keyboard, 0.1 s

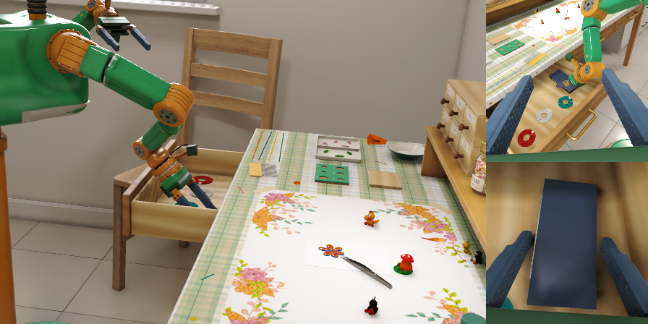R -47 627 1391, 68 71 -17, -23 -1 -97, 80. L -282 269 1676, 56 31 -77, -81 -2 -59, 80. Camera 643, 2 33 95, 100 -6 0

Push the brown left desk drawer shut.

R> r2
